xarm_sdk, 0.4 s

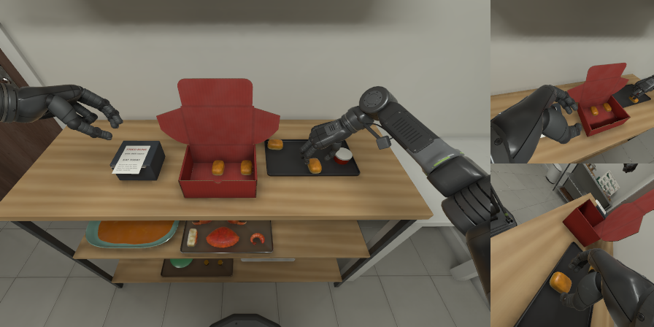R 568 -225 54, 14 1 -99, -10 99 0, 50, tips 15 14 124, 24 79 125, 7 79 125, -9 40 66, -21 39 60. L 443 276 273, 0 -64 -77, -100 0 0, 26, tips 15 -26 124, 23 -67 125, 6 -67 125, -10 -40 66, -21 -39 59. Base. Head 0 46. Camera 85 1 555, 68 0 -74, 0 -100 0
right.set_servo_cartesian([567.7, -225.3, 53.7, -179.9, 8.3, -174.0])
right.set_gripper_position(441)
right.move_thumb(15.3, 14.4, 124.3)
right.move_index(23.8, 79.3, 125.5)
right.move_middle(6.6, 79.1, 125.0)
right.move_ring(-9.5, 40.0, 65.5)
right.move_little(-21.4, 38.7, 59.5)
left.set_servo_cartesian([442.9, 275.6, 273.1, 179.9, -39.9, -89.8])
left.set_gripper_position(231)
left.move_thumb(14.7, -26.0, 123.9)
left.move_index(23.4, -66.9, 125.2)
left.move_middle(5.9, -67.3, 125.1)
left.move_ring(-9.9, -40.0, 65.9)
left.move_little(-21.5, -38.8, 59.4)
base.move(0.0, 0.0, 0.0)
head.move(0.0, 46.0)

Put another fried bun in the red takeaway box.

right.set_servo_cartesian([567.7, -225.9, 23.4, -179.9, 8.3, -174.2])
right.set_gripper_position(440)
right.move_thumb(14.9, 13.7, 124.3)
right.move_index(23.8, 78.8, 125.4)
right.move_middle(6.6, 78.6, 124.9)
right.move_ring(-9.5, 39.6, 65.0)
right.move_little(-21.1, 38.6, 58.9)
left.set_servo_cartesian([442.8, 275.4, 273.2, 180.0, -39.9, -89.8])
left.set_gripper_position(234)
left.move_thumb(14.8, -25.8, 123.9)
left.move_index(23.4, -67.1, 125.2)
left.move_middle(5.8, -67.5, 125.2)
left.move_little(-21.1, -39.0, 59.4)
base.move(0.0, 0.2, 0.0)
head.move(-0.2, 45.9)
